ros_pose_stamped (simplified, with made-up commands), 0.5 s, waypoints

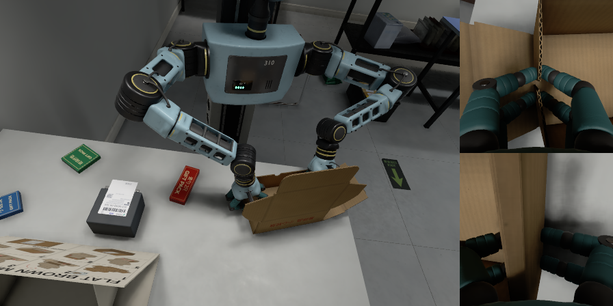R 448 -66 10, 8 19 -98, 6 -98 -18, 9, tips 19 -15 108, 19 10 105, -19 10 105, -19 -17 107. L 456 167 42, 46 -10 -88, -4 -100 9, 0, tips 19 8 130, 19 -5 124, -19 -6 126, -19 9 127. Base. Camera 854 -293 770, -62 21 -75, 20 97 11
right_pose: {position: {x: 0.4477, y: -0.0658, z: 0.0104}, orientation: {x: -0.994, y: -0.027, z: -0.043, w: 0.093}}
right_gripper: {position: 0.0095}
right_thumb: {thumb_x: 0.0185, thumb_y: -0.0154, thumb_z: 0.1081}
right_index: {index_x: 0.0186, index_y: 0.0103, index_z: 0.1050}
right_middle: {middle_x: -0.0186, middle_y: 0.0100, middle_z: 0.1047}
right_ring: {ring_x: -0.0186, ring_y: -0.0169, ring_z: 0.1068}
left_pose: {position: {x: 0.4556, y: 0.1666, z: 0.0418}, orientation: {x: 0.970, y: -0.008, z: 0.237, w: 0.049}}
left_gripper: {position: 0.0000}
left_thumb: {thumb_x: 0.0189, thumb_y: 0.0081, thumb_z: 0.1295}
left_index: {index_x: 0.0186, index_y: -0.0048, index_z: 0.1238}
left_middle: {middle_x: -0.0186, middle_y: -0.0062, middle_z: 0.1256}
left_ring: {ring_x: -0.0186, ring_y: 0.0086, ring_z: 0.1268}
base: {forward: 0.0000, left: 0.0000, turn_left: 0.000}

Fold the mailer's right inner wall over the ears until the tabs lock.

right_pose: {position: {x: 0.4479, y: -0.0697, z: 0.0034}, orientation: {x: -0.999, y: -0.020, z: -0.042, w: 0.010}}
right_gripper: {position: 0.0000}
right_thumb: {thumb_x: 0.0185, thumb_y: -0.0049, thumb_z: 0.0982}
right_index: {index_x: 0.0186, index_y: 0.0033, index_z: 0.1015}
right_middle: {middle_x: -0.0186, middle_y: 0.0029, middle_z: 0.1015}
right_ring: {ring_x: -0.0186, ring_y: -0.0099, ring_z: 0.1028}
left_pose: {position: {x: 0.4558, y: 0.1671, z: 0.0394}, orientation: {x: 0.970, y: -0.008, z: 0.237, w: 0.048}}
left_thumb: {thumb_x: 0.0186, thumb_y: -0.0045, thumb_z: 0.1234}
left_index: {index_x: 0.0186, index_y: 0.0093, index_z: 0.1154}
left_middle: {middle_x: -0.0186, middle_y: -0.0002, middle_z: 0.1231}
left_ring: {ring_x: -0.0186, ring_y: 0.0010, ring_z: 0.1236}
